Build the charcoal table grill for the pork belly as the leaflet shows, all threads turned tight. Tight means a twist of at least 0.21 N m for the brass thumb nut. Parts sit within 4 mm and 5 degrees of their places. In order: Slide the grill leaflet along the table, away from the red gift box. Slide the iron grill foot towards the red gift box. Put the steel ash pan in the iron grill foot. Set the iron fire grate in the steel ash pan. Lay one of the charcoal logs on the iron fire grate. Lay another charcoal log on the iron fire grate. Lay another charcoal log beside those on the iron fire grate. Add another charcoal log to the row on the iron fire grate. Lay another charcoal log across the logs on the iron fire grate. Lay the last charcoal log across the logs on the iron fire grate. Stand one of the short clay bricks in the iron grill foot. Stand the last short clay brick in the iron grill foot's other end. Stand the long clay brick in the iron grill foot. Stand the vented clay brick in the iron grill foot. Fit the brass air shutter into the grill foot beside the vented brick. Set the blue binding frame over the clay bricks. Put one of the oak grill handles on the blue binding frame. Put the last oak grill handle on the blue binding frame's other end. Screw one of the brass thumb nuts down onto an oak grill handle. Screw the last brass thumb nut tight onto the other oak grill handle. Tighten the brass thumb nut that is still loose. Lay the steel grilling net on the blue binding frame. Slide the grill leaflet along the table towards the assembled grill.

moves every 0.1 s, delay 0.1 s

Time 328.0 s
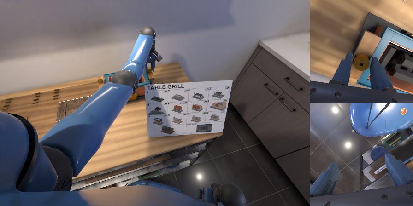C554 R556692253500600500403500523094e539637175 L487647416500600500425500433038e467594339

L500500499500448500500
L500500500500448500500
L500499500500449500500
L500499500500449500500
L500500500500448500500
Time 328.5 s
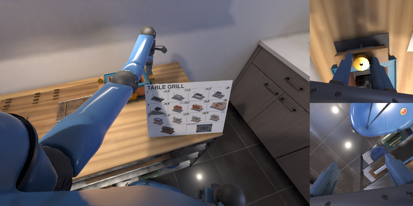C554 R556692253500600500403500523094e539637175 L487647416500600500514500401038e468594339

L500500500500448500500
L500500500500452500500
L500499500500470500500
hold
hold
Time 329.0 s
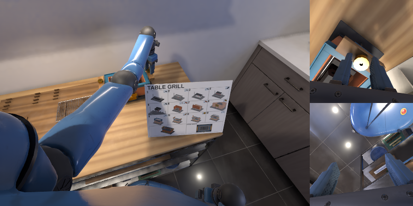C554 R556692253500600500403500523094e539637175 L487647416500600500572500431038e468594339

L500500500500500500486
hold
hold
hold
L500499499500504500500
